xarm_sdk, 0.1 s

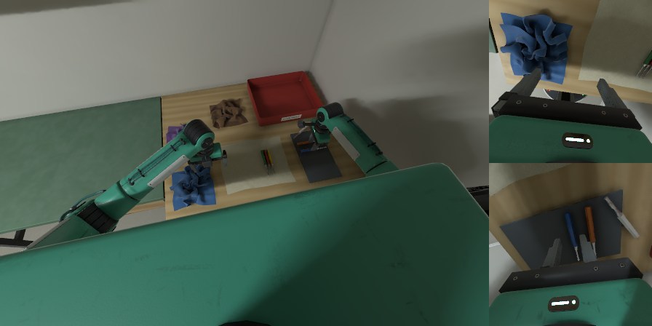R 532 -433 70, 0 0 -100, 100 -8 0, 35. L 478 45 150, -1 0 -100, 0 -100 0, 110. Base. Head -12 62. Camera 117 -15 833, 45 -10 -89, -21 -98 0
right.set_servo_cartesian([532.1, -433.1, 69.8, -179.8, 0.0, 85.4])
right.set_gripper_position(274)
left.set_servo_cartesian([478.3, 44.8, 149.9, -179.8, 0.7, 0.0])
left.set_gripper_position(850)
base.move(0.0, 0.0, 0.0)
head.move(-12.3, 62.4)

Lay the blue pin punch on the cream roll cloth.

right.set_servo_cartesian([531.9, -438.9, 59.4, -180.2, 0.0, 88.4])
left.set_servo_cartesian([478.4, 45.0, 149.9, -179.9, 0.7, 0.0])
base.move(0.0, 0.2, 0.0)
